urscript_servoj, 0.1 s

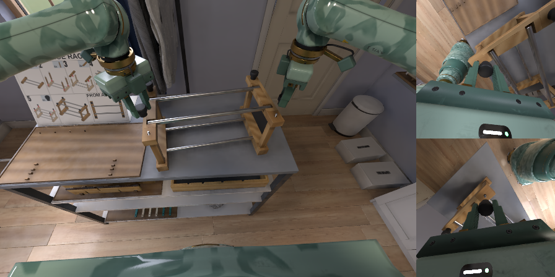R joints 93 46 -81 99 131 -122 -152, 486 -242 277, 1 0 -100, -91 40 -1, 30. L joints 95 38 -83 102 132 -119 155, 465 161 276, 0 -1 -100, 77 -64 1, 30. Torso joints 386. Base. Camera 124 -4 594, 59 -3 -81, -5 -100 0
servoj([1.6234, 0.8102, -1.4055, 1.7220, 2.2925, -2.1225, -2.6570]) # right
rq_move(185) # right
servoj([1.6519, 0.6556, -1.4447, 1.7848, 2.2963, -2.0724, 2.7062]) # left
rq_move(185) # left
set_torso([0.386])
set_base([0.000, 0.000, 0.0000])

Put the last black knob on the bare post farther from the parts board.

servoj([1.6016, 0.8143, -1.3969, 1.7230, 2.2713, -2.1090, -2.6744]) # right
rq_move(255) # right
servoj([1.6403, 0.6633, -1.4463, 1.8093, 2.2823, -2.0615, 2.7116]) # left
rq_move(254) # left
